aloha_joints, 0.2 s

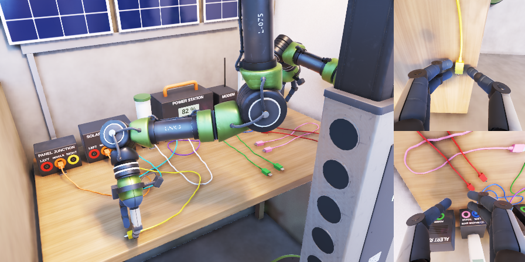R joints -11 -11 113 -41 -98 -83, 420 -234 131, 17 0 -99, 0 100 0, 29, tips 0 -24 145, 12 23 146, -12 23 147. L joints 61 -13 97 -38 -99 -64, 151 495 29, 0 7 -100, -100 5 0, 26, tips 0 22 146, 12 -21 147, -12 -21 147. Torso joints 734. Base. Camera -448 605 584, 80 -40 -45, -47 -88 -4
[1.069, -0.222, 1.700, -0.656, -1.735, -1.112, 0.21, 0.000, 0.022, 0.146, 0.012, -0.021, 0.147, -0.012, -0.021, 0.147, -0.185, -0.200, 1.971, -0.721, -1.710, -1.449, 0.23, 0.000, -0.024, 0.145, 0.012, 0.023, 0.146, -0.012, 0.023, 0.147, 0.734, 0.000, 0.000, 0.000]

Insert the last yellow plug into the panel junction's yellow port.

[1.069, -0.216, 1.658, -0.652, -1.705, -1.089, 0.13, 0.000, 0.016, 0.146, 0.012, -0.015, 0.147, -0.012, -0.015, 0.147, -0.185, -0.200, 1.971, -0.721, -1.710, -1.449, 0.23, 0.000, -0.024, 0.145, 0.012, 0.023, 0.146, -0.012, 0.022, 0.147, 0.734, 0.000, 0.000, 0.000]
